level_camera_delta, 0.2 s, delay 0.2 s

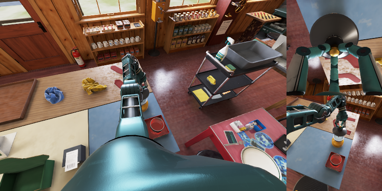R -26 630 522, 0 100 0, -93 0 36, 22, tips 0 -19 152, 17 10 152, -16 9 152. Camera 1710, 0 81 58, 100 0 0

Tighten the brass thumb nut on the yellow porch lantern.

R499498500500415500505t500498499i502501499m497501499
